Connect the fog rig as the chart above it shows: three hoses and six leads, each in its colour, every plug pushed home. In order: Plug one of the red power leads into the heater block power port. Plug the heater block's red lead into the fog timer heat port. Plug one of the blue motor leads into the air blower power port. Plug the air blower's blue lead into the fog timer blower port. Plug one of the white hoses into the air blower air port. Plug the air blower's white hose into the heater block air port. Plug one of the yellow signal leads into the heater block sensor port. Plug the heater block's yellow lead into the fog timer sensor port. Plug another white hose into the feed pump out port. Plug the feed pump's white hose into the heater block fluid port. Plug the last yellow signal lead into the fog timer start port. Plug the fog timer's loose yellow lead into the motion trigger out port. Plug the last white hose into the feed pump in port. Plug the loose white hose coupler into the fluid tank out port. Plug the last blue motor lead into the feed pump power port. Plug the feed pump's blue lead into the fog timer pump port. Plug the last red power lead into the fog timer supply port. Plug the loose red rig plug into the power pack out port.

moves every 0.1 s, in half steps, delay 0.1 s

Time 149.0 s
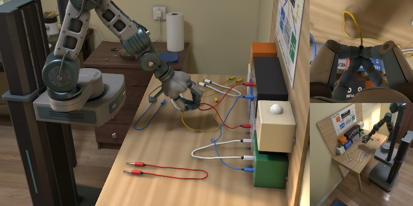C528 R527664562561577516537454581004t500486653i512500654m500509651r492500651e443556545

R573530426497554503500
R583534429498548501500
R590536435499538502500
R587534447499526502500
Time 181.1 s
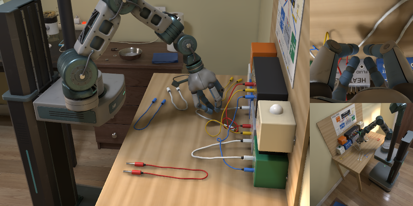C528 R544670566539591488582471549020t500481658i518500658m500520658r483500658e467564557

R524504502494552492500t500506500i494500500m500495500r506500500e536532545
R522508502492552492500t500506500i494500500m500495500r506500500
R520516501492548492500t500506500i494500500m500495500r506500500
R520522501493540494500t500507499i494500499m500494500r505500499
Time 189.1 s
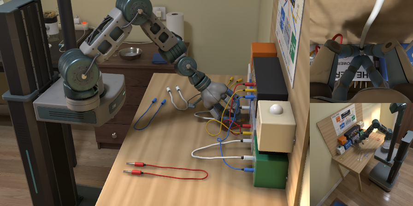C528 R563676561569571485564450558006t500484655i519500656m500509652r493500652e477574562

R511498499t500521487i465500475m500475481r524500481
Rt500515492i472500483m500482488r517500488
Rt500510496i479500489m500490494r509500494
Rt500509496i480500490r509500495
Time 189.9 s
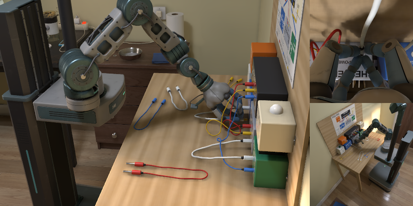C528 R565676560570571487562450561007t500484655i521500657m500510652r491500652e477574560

R516498496
R522498496m500492496r508500496
R519500499i482500491r507500496
R513500499
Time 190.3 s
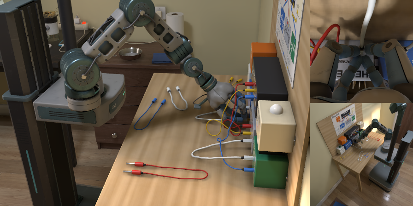C528 R568676559569571487562451561008t500484655i521500657m500511653r491500653e479574559

R515498500t500511495i479500489m500489494r510500494
R517498498t500513494i476500487m500486492r513500492
R517498498t500515492i473500484m500483489r516500489
R521496497t500516491i470500482m500481487r518500487
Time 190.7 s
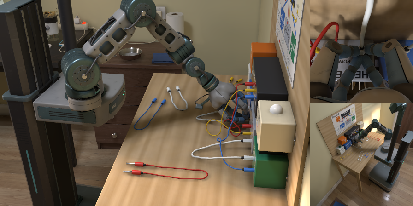C528 R570676559569571487562451561007t500485655i521500657m500510653r492500653e480575559

R526496497t500518490i468500480m500479486r520500486
R528496495t500518490i467500479m500478485r521500485
R524498496t500519489i466500478m500477484r522500484
hold
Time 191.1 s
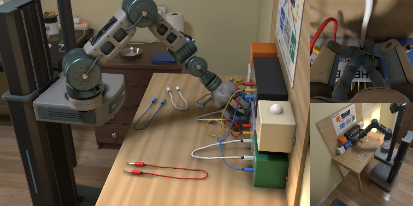C528 R571676559568572487563451561005t500486654i521500657m500510653r492500652e482575559

Rt500518490
hold
R518498496t500517490m500478484r521500485
R509500498t500511494i474500485m500486491r513500491
R498500499t500499500i490500495m500502500r497500500
R494502500t500491503i502500500m500513504r485500505
R491502502t500489503i504500500m500514504r484500505
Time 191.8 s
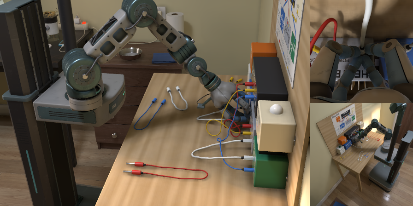C528 R571675559569571487562451561007t500485655i521500657m500511653r491500652e481575559

R489500503t500489503m500514505
R489496501t500489502i507500501m500515504r485500504
R485488502t500496500i505500500m500513503r487500502
R480482505i503500500m500511502r489500502
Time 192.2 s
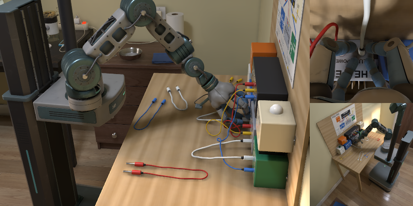C528 R569676560569571487562450561033t500472658i526500657m500523657r477500657e480574559

R478482506t500502499m500506501r494500501
R478482513501500504500m500498500r501500500
R471476532502492515500m500496499r504500499
R464468557503484526500m500496499r505500499
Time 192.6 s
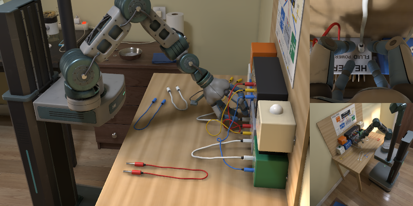C528 R564672561569571487562451561043t500471657i529500657m500533658r467500658e475571559

R464466579503474534500
R467468599502466538500r501500500
R477472610500460537500m500499500
R486476616498456532500e523504523
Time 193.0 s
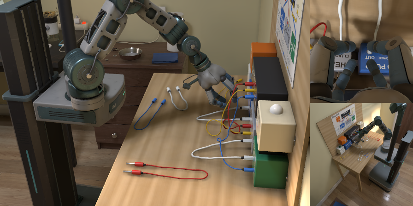C528 R557666577553585499560463570039t500472657i529500657m500529658r472500657e471563559

R495480619495452526500
R500484618495452517500
R510490619500452508500
R516494618502452499500
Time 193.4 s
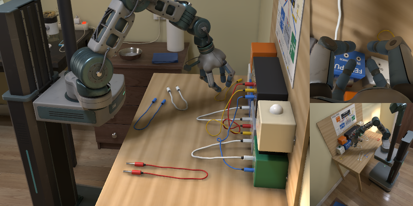C528 R554661602534593511539475588038t500472657i529500657m500529658r471500658e477564565

R523498616507452489500
R530502614513454483500
R539508610520456478500
R546514606525458476500e542544520
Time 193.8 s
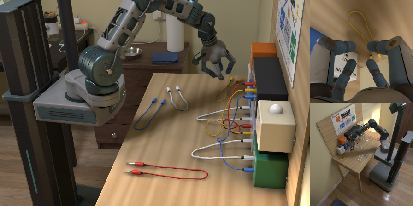C528 R559661628533591526505470595038t500472657i529500657m500529658r471500658e485568574

R552524601530462475500e549558517
R554530593531468475500e559568520
R548534575527478482500e555562519
R540536552520488489500e543556516
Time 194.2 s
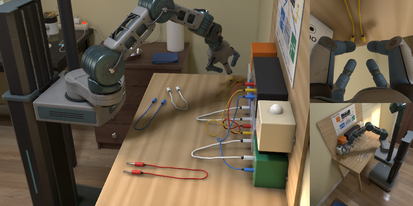C528 R569665650536578552473455585038t500472657i529500657m500528658r471500658e496580579

R523530529512496493500
R511520513
hold
R504502501
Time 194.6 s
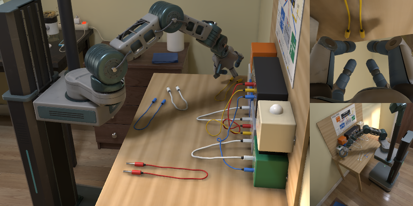C528 R575671658536571561466450579038t500472657i529500657m500528658r471500658e503588582

R501500498500500500500
hold
R500502500t500504500i496500500m500496500r504500500
R502506507t500508497i488500495m500487495r513500495
R505514514t500503500i496500500m500497500r503500500
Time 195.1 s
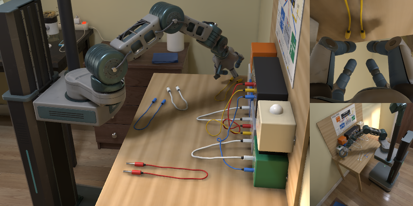C528 R575672659537570561466450579034t500474657i527500657m500526657r473500657e503589582

R507528519498496499500t500509496i486500494m500486494r514500494
R507538519498494499500t500497502i504500502m500503502r497500502
R507534512t500497502i504500502m500505502
R502524507r493500503
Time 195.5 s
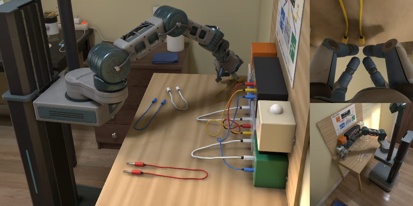C528 R577678662535571561463450579022t500478656i519500655m500519655r481500655e506593585

R499518502
R500520500
R501520498
R500514500t500506500i495500500m500495500r505500500
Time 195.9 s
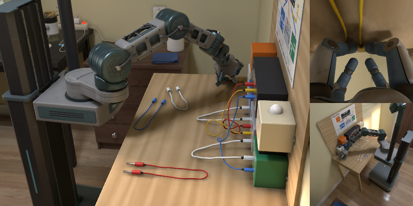C528 R577682663535571561463450579029t500477657i523500657m500524657r476500657e508596587

R498514499t500506498i493500497m500492497r508500497
R500514500t500516492i476500487m500473486r527500486
R500512500t500525483i462500472m500460471r540500471
R498510499t500527481i460500468m500463470r536500470
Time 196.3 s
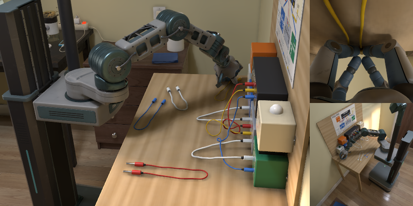C528 R577684663535571561463450579007t500484655i516500654m500510652r491500651e508597587

R498510499t500526483m500469474r531500474
R498512499t500523484i464500470
hold
hold
R498502499
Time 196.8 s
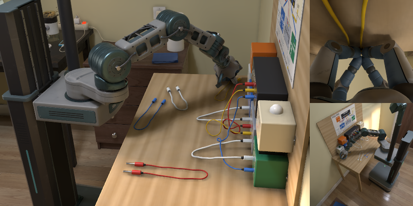C528 R577684663536570561463450579003t500486653i513500653m500509651r492500651e508597587

R498490499
R489482501
R477474500t500519488i469500477m500475480r525500480
R457462499t500515492i475500484m500481487r518500487
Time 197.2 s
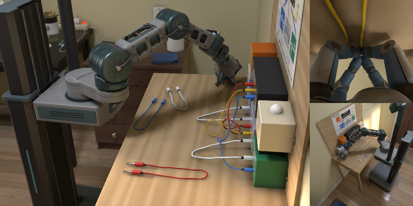C528 R576682663535571561463450579003t500486653i513500653m500509651r492500651e507595587

R439448494t500509496i483500490m500488493r511500493
R427436480i483500490
R420434466t500513493i478500486m500483489r516500489
R417434453t500516490i474500482m500479485r521500485
